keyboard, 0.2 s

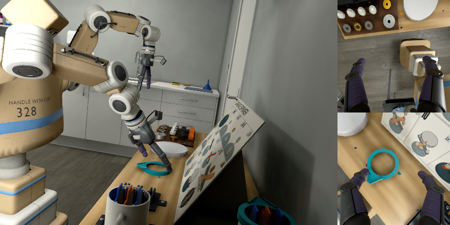R 0 304 822, 45 82 36, 62 0 -78, 113, tips 0 -65 146, 0 64 147. L -96 122 1240, 0 100 0, -20 0 -98, 126, tips 0 75 146, 0 -74 147. Base. Camera 1175, 2 18 98, 99 -13 0

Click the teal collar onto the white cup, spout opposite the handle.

R> d3 f11 w29 x1
